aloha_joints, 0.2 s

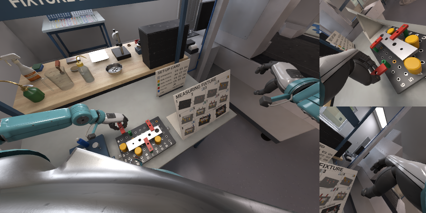R joints 42 63 -39 134 17 -69 62, 502 -269 384, 56 0 -83, 83 0 56, 65, tips 15 6 125, 24 87 125, 7 87 126. L joints -10 73 -27 121 58 -32 -7, 308 298 96, -1 0 -100, -72 70 1, 18, tips 15 -29 124, 24 -62 125, 7 -62 125. Torso joints 472. Base. Head 14 53. Camera 97 18 660, 58 15 -80, 25 -97 0
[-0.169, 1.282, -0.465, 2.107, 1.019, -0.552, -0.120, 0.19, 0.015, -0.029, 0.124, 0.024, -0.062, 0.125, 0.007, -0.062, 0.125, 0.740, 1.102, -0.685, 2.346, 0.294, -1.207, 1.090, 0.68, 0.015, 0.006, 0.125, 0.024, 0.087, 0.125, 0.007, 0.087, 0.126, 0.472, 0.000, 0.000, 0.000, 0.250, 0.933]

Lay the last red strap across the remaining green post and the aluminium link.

[-0.197, 1.196, -0.445, 2.249, 0.806, -0.680, 0.059, 0.03, 0.015, -0.038, 0.122, 0.023, -0.057, 0.124, 0.007, -0.057, 0.123, 0.740, 1.102, -0.685, 2.346, 0.294, -1.207, 1.090, 0.69, 0.015, 0.006, 0.125, 0.024, 0.086, 0.125, 0.007, 0.087, 0.126, 0.472, 0.000, 0.000, 0.000, 0.249, 0.933]
